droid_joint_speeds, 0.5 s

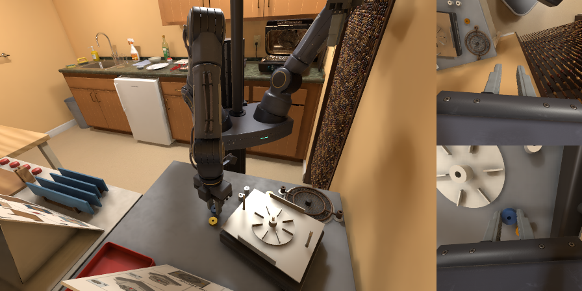R joints -23 49 -38 102 14 35 37, 470 -235 24, 0 0 -100, 80 61 0, 24. L joints 25 14 73 77 -29 113 79, 354 158 453, 0 0 -100, -61 79 0, 24. Torso joints 570. Base. Camera 884 -286 539, -82 15 -56, 22 97 -6

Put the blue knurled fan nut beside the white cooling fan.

[0.03, 0.05, 0.02, -0.01, 0.02, -0.04, 0.00, 0.65, -0.01, 0.01, 0.00, -0.01, -0.01, 0.01, 0.00, 0.78, -0.001, 0.000, 0.000, 0.000]
